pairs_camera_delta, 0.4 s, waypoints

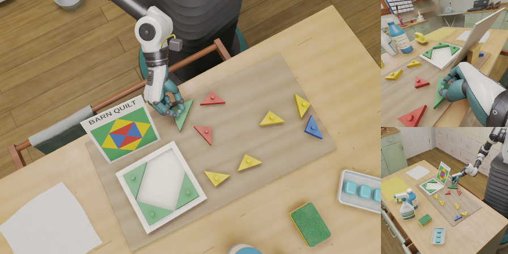R -34 -45 975, 58 57 58, -58 79 -20, 1, tips 16 35 124, 16 57 125, 6 44 72, -10 40 63, -21 39 58. Base. Camera 1850, 0 -25 -97

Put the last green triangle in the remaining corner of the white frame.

position x=+0 y=-2 z=-8 rotation rx=-0.1 ry=-0.2 rz=+0.1 grip=-1 thumb thumb_x=+0 thumb_y=+5 thumb_z=-2 index index_x=+1 index_y=-4 index_z=-2 middle middle_x=+0 middle_y=+0 middle_z=-3 ring ring_x=+0 ring_y=+1 ring_z=-3 little little_x=+0 little_y=+1 little_z=-3 | base forward=+0 left=-1 turn_left=+0.0
